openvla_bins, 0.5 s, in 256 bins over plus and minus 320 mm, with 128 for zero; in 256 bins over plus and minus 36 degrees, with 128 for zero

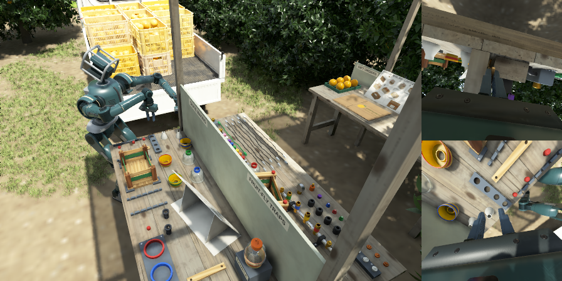R -432 -156 1950, -1 80 60, -97 -15 18, 30. L -226 -190 2288, 35 84 -41, 92 -23 31, 5. Base. Camera 1297, 0 -79 -61

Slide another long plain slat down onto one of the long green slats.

128 128 128 128 128 128 69 127 126 130 128 128 128 0 128 128 128
